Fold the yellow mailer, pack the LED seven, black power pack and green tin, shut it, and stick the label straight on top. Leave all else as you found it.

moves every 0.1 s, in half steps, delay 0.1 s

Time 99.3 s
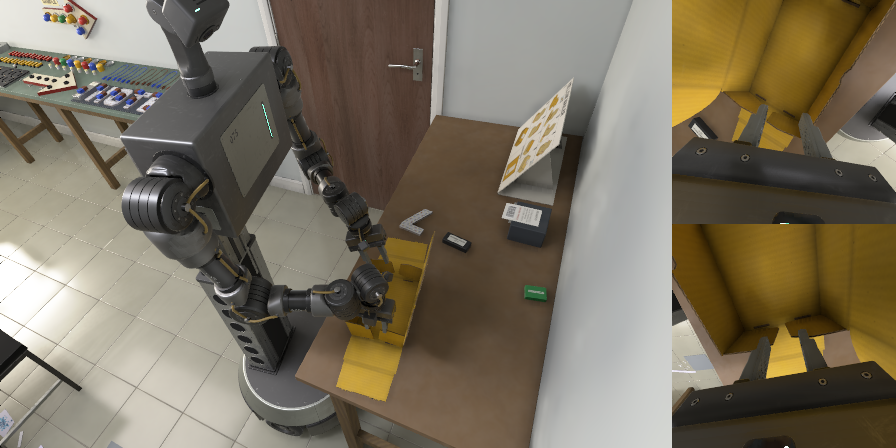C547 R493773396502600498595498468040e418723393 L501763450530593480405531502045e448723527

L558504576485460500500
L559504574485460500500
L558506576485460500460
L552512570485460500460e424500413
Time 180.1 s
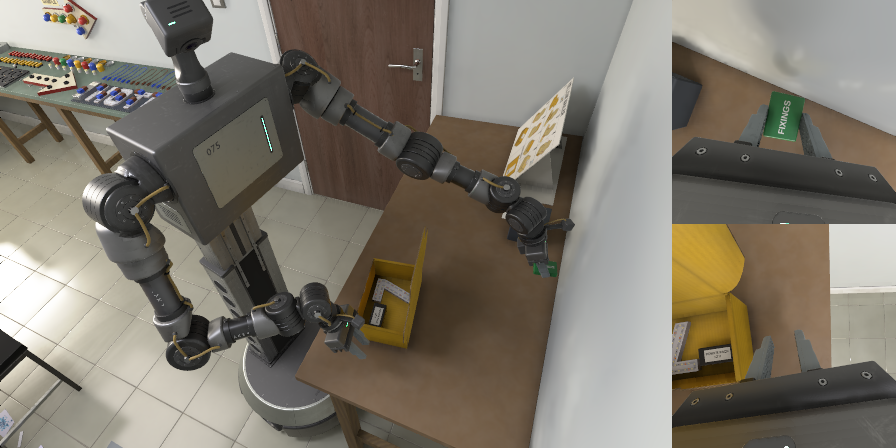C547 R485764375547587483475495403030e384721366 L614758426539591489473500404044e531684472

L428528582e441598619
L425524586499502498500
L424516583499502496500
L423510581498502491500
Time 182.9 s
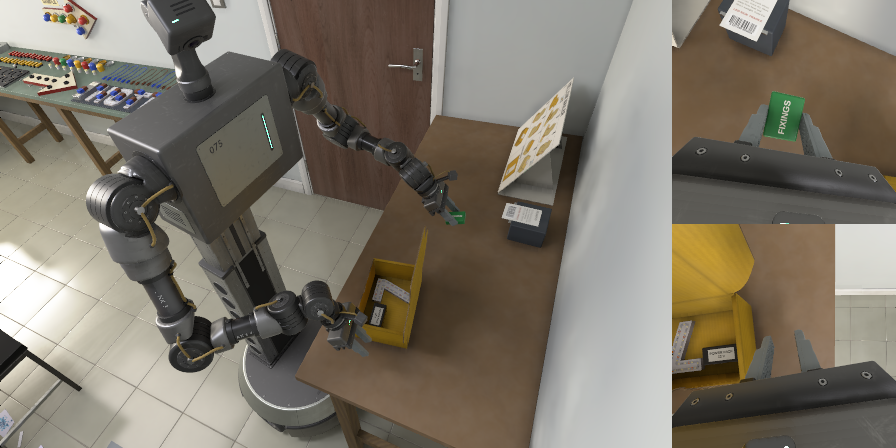C547 R487763377547587484477495403030e386720363 L564760484559579482471500404044e477708546

R480500480500506500500 L505500460500508500500 B500500520
R479500478500508500500 L505500458500508500500 B500500521
R477500477500508500500 L507498456500508500500 B500500522
R476500475500510500500 L509498451500508500500 B500500523
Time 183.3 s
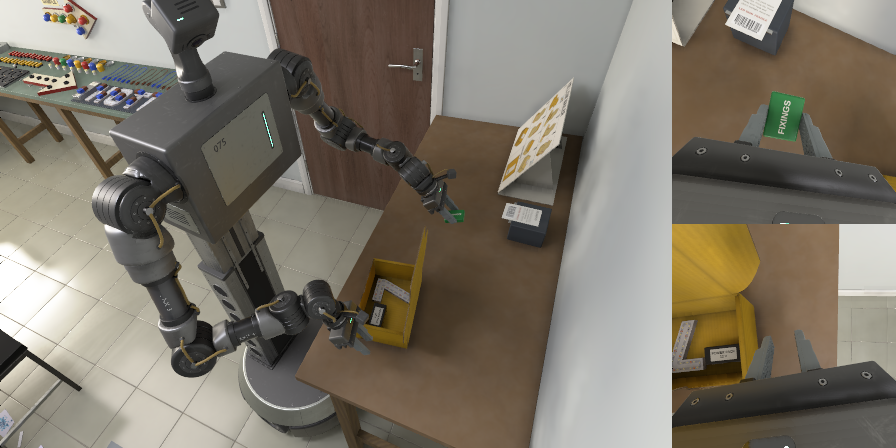C547 R488763378547587485479495402030e388720360 L564760486559579483472500404044e474710546

R474500472500510500500 L510500447500508500500 B500500524
R475500470500510500500 L509500444500510500500 B500500524
R472500472500510500500 L509498442500510500500 B500500524
R470500471500510500500 L507500442498510499500 B500500524
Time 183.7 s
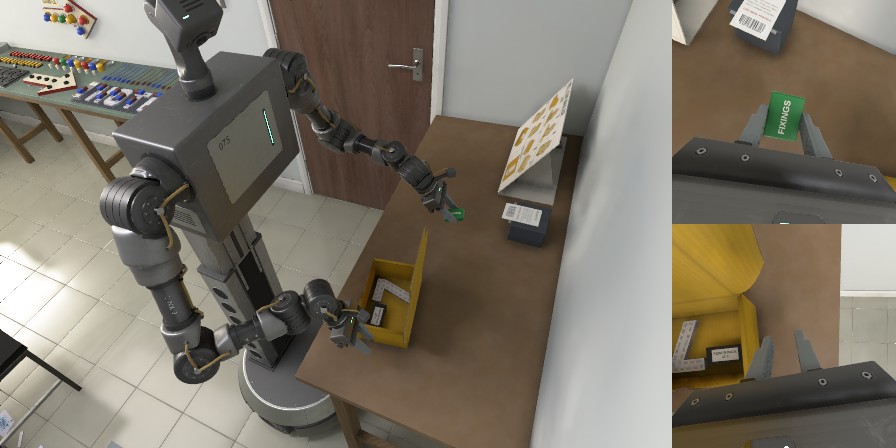C547 R488763379548587485479495402030e391718356 L564760487559579484473500404044e472712545

R471500469500510500500 L509500444498510499500 B500500523
R473500470500510500500 L509498442500512500500 B500500523
R473500470500510500500 L511498443500510500500 B500500522
R474500472500510500500 L509500444500510500500 B500500521
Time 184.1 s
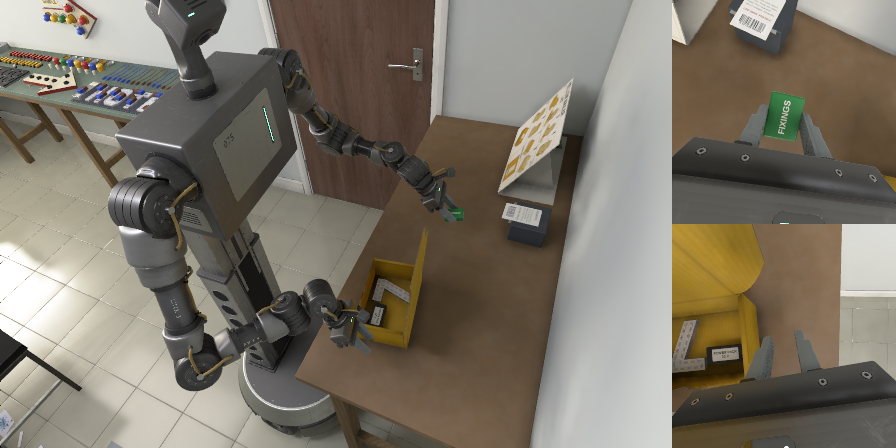C547 R488764379548587486479495402030e393717351 L564760487559579483473500404044e471714543

R474500472500510500500 L510500447500510500500 B500500519
R476500473500508500500 L508500448500510500500 B500500517
R476500475500508500500 L509498453500508500500 B500500515
R479500478500508500500 L506498456500508500500 B500500514
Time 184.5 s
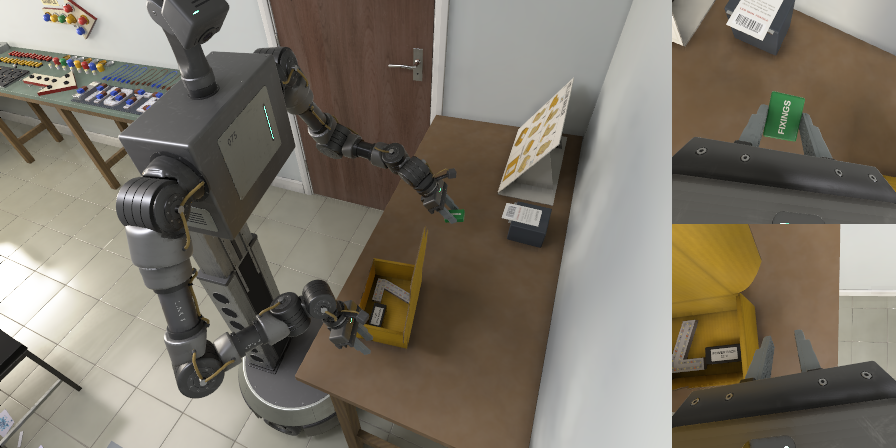C547 R488764378547587485479495402030e395715347 L564760485559579483472500404044e470714542

R481500478500508500500 L506498462500506500500 B500500512
R484500481500506500500 L505500464500506500500 B500500509
R486500484500506500500 L506500470500506500500 B500500507
R487500488 L502500476 B500500505
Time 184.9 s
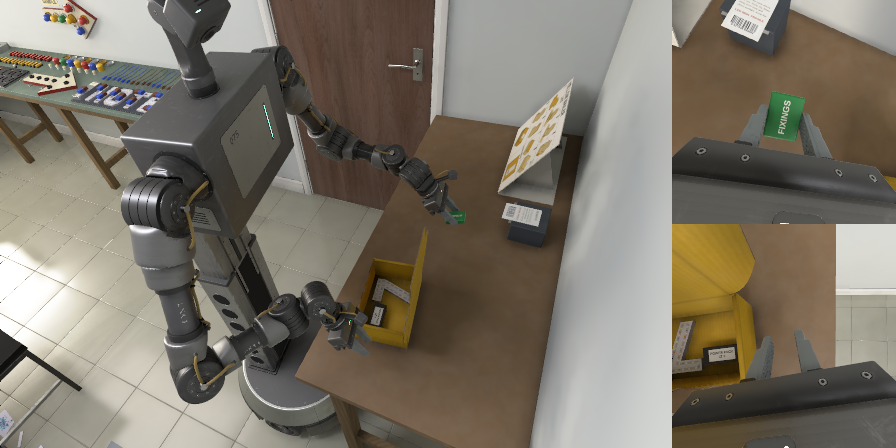C547 R486764377547587485477495403030e396713343 L564760483559579482471500404044e471715539

R490500491500504500500 L503498480500504500500
R492500492 L502498484
R494500492 L501498488500502500500
L500500492
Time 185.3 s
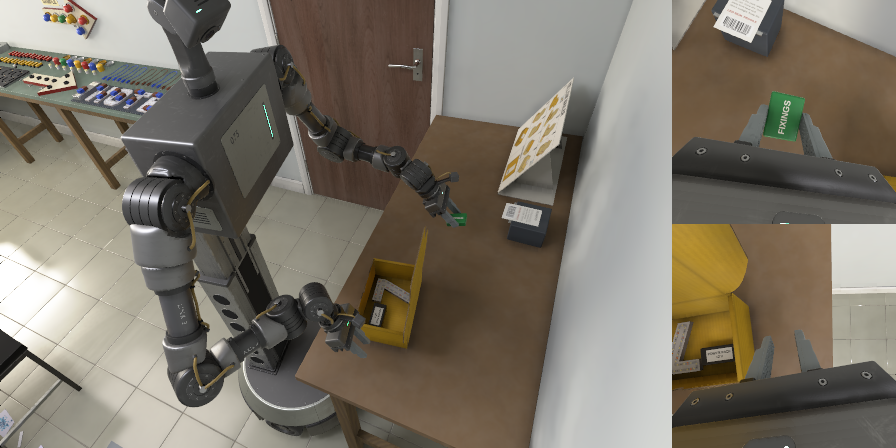C547 R485764375547587484476495403030e395712341 L565760480559579481469500405044e471715537

hold
R500498500
hold
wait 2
L451498499504500509500
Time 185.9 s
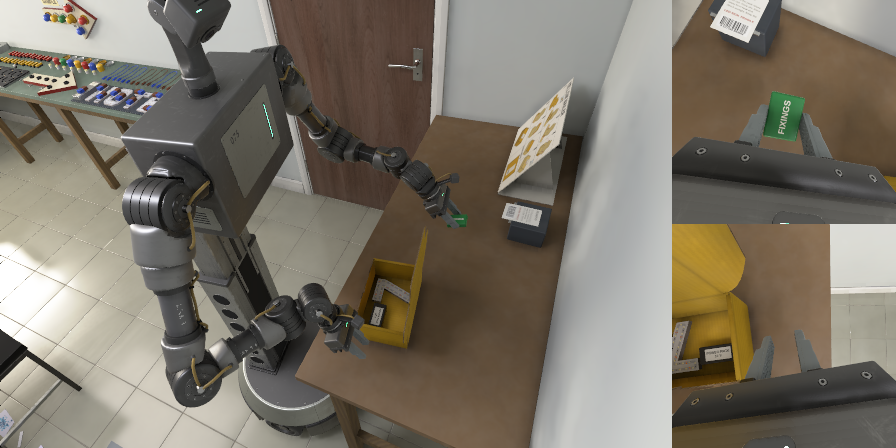C547 R485763375547587484476495403030e395712341 L565760480559579481469500405044e472715537

L404494497505500520500
L372492497508500525500
L369492494508500525500
L374496485505500520500
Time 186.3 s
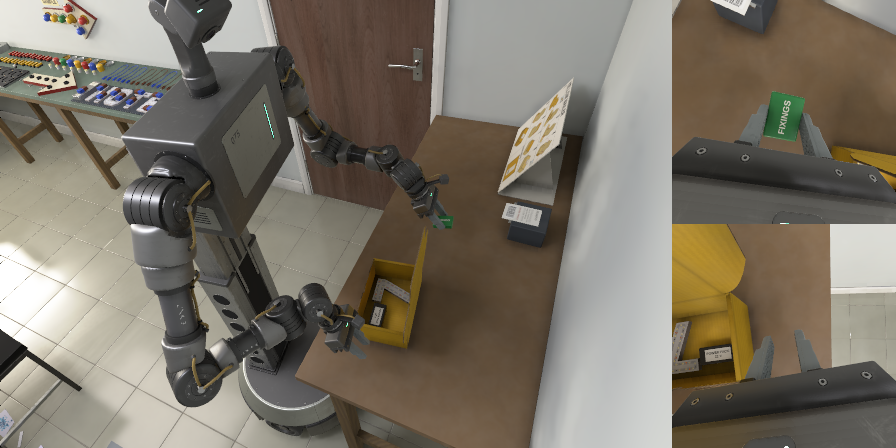C547 R485763375547587484476495403030e395712341 L547759479549586484469500405044e458720531

L380498470503500513500
L386500455498500508500
L393500443
L411502422493500502500
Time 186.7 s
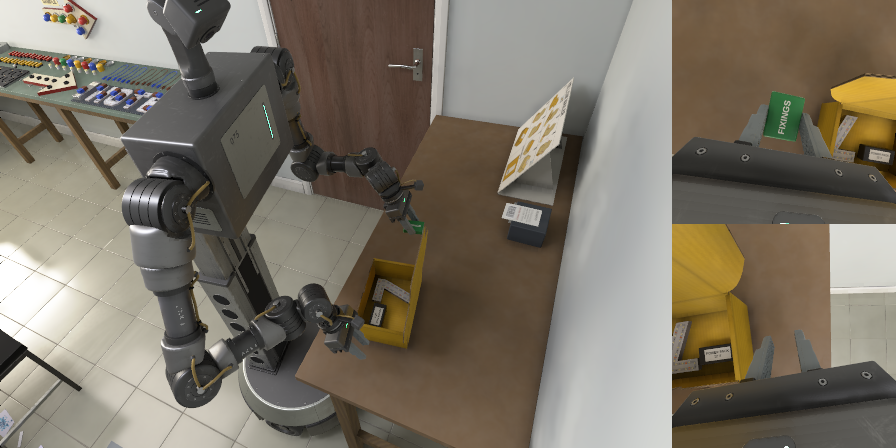C547 R485763375547587484476495403030e395712341 L525758473542589484469498405044e446722531

L434504406493502502500
L460506388493502504500
L475506377493502504500
L481504371493500504500
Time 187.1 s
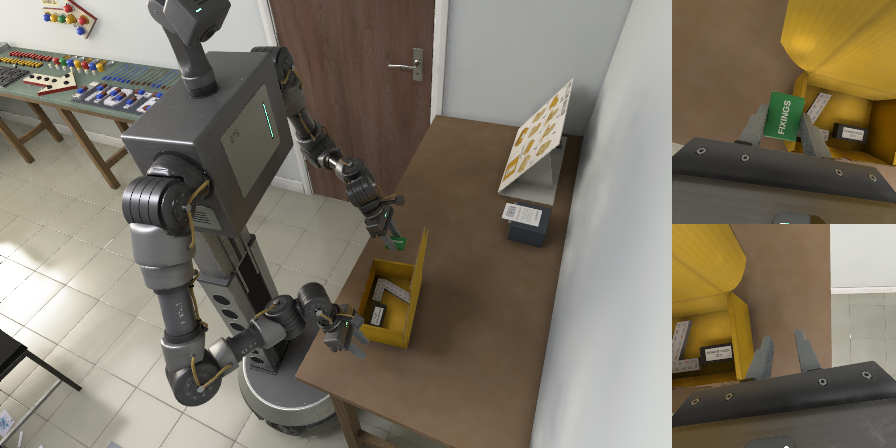C547 R485763376547587484476495403030e395712341 L513759455540589481469494405044e462719533

L482502373493500504500
L483504377493502502500
L485510384495502503500
L491536400502502509500
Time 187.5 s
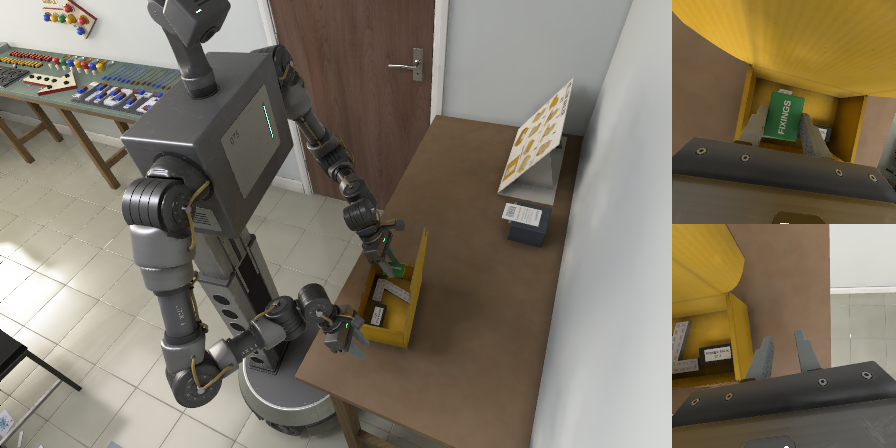C547 R485763375547587484476495403030e395712341 L509760430539589477469490406044e473718516

L496568422512500516500e503496395
L502596453524500519500
L507606475526500519500
L507594489519500515500
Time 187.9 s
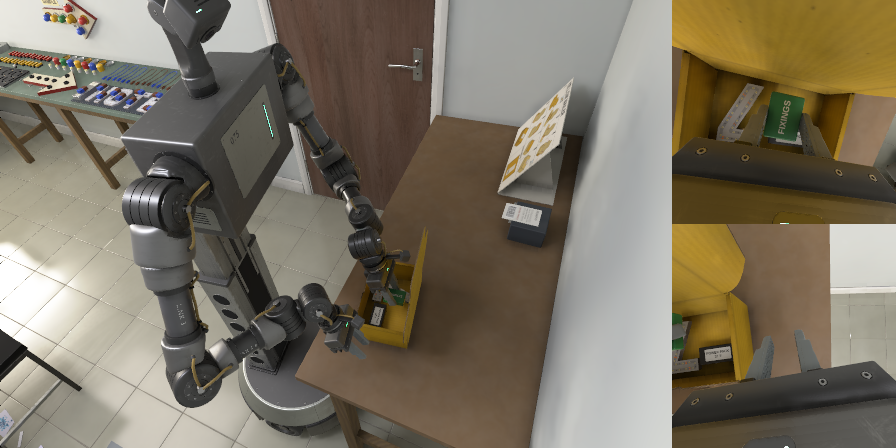C547 R485763375547587484476495403030e395712341 L509771417531594484469494405044e474717501

L509572496
L511546499
L508528502500500500510
L504512501
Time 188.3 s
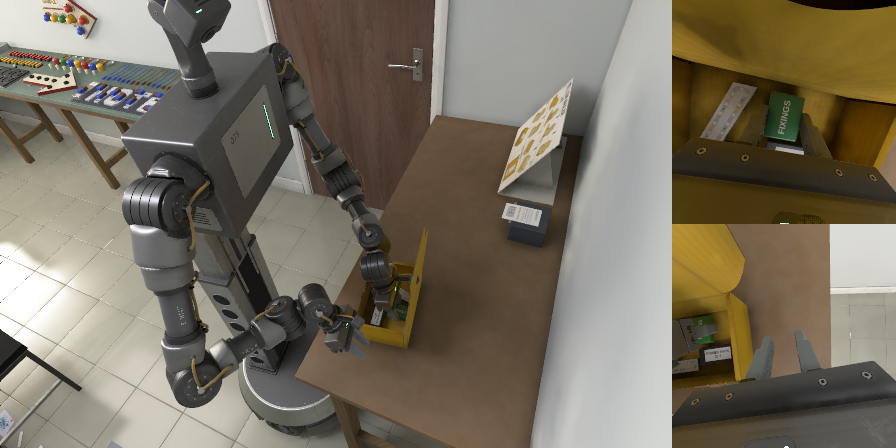C547 R485763375547587484476495403030e395712341 L511787416525597492470500405044e476715491

hold
L500502500
hold
hold
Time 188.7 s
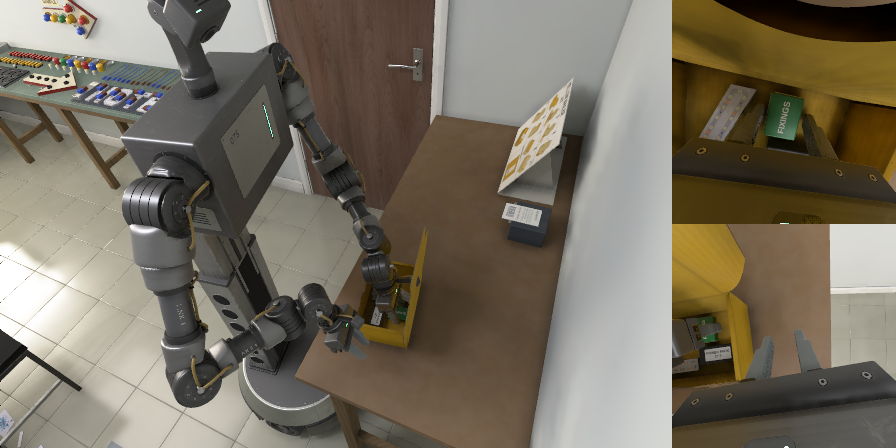C547 R485763375547587484476495403030e395712341 L511788416525597492470500405054e476715491

hold
R502494515508492494470 L489460503496500499500
R504492524516482488500 L480424505493500496500
R498490531521478483500 L475408510483500487500
R494488531519478482500e441508542 L467418514474500481500
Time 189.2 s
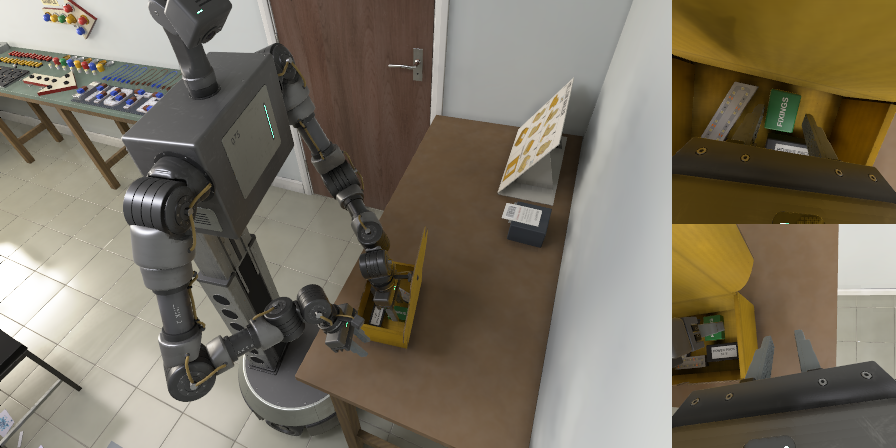C547 R486763377551586491481501402026e388715348 L510782416526596490470498405054e474716494

R499484543514482479500e457502530 L468428518469500477500
R503482557504484476500e459506545 L470436521468502481460
R506478570493490471500e459514576 L477450533473514493460
R505474576485494469500e460518605 L484462545481526503460e470508587
